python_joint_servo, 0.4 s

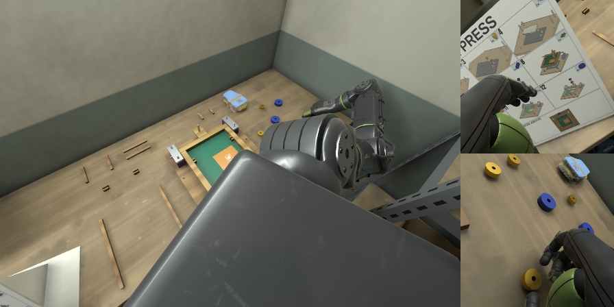R joints -41 40 83 59 82 -92 -89, 24 -696 812, -1 0 -100, 98 18 0, 23, tips 16 21 107, 16 73 107, 6 43 74, -10 40 66, -22 39 60. L joints -15 52 36 132 74 -88 -5, 329 357 970, 0 -1 -100, -91 42 0, 96, tips 15 12 123, 21 -106 124, 4 -106 125, -13 -107 122, -28 -104 102. Torso joints 428. Base. Head -57 57. Camera 56 -59 1383, 29 -45 -84, -84 -54 0
right.servo_j([-0.723, 0.696, 1.445, 1.024, 1.440, -1.602, -1.547])
right.gripper.move(0.023)
right.move_thumb(0.016, 0.021, 0.107)
right.move_index(0.016, 0.073, 0.107)
right.move_middle(0.006, 0.043, 0.074)
right.move_ring(-0.010, 0.040, 0.066)
right.move_little(-0.022, 0.039, 0.060)
left.servo_j([-0.267, 0.904, 0.630, 2.311, 1.289, -1.543, -0.085])
left.gripper.move(0.096)
left.move_thumb(0.015, 0.012, 0.123)
left.move_index(0.021, -0.106, 0.124)
left.move_middle(0.004, -0.106, 0.125)
left.move_ring(-0.013, -0.107, 0.122)
left.move_little(-0.028, -0.104, 0.102)
torso.move(0.428)
base.move(0.000, 0.000, 0.000)
head.move(-0.999, 1.001)

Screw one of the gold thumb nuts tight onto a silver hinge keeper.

right.servo_j([-0.702, 0.684, 1.424, 1.002, 1.430, -1.577, -1.569])
right.move_index(0.017, 0.073, 0.107)
right.move_middle(0.006, 0.044, 0.073)
right.move_ring(-0.010, 0.040, 0.065)
right.move_little(-0.021, 0.039, 0.060)
head.move(-0.999, 0.999)
